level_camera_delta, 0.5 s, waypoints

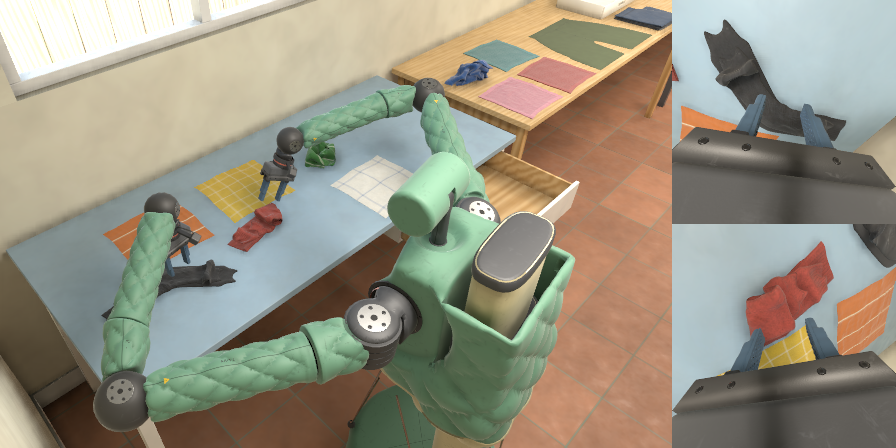R -231 1130 1429, -37 89 -26, -71 -45 -54, 58. L -457 1099 1079, 0 100 0, -57 0 -82, 50. Base. Camera 2031, -1 66 75, 100 1 0

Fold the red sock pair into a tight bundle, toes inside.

R510502510489503512503 L500500500 B500500500
